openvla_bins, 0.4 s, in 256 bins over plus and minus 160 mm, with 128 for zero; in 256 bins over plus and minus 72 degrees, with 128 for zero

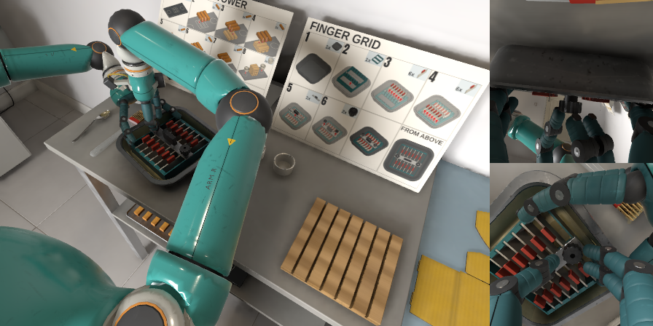R -233 -111 740, -4 62 78, -16 -78 61, 27, tips 0 -22 145, 12 21 146, -12 22 146. L -240 -97 765, 61 79 2, 66 -53 53, 126, tips 0 73 146, 12 -73 146, -12 -73 146. Camera 594, 4 -62 -78

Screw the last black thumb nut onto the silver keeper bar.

129 127 129 131 73 59 55 128 128 128 128 128 128 128 128 128 128 128 128 128 128 128 255 128 128 128 128 128 128 128 128 128
